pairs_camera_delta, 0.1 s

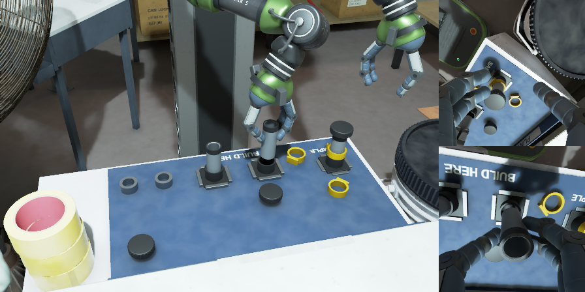R 106 -25 917, 4 76 65, 90 -31 30, 21, tips 0 -18 144, 12 20 146, -12 19 146. L 351 -133 910, -1 78 62, 69 46 -56, 52, tips 0 35 146, 12 -34 147, -12 -34 147. Base. Camera 663, 0 -78 -63

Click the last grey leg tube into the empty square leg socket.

R: position x=-1 y=+5 z=+3 grip=-15 thumb thumb_x=+0 thumb_y=+32 thumb_z=-18 index index_x=+0 index_y=-31 index_z=-15 middle middle_x=+0 middle_y=-29 middle_z=-14 | L: position x=+0 y=+0 z=+0 grip=+1 thumb thumb_x=+0 thumb_y=+0 thumb_z=+0 index index_x=+0 index_y=+0 index_z=+0 middle middle_x=+0 middle_y=+0 middle_z=+0 | base forward=+0 left=+0 turn_left=+0.0
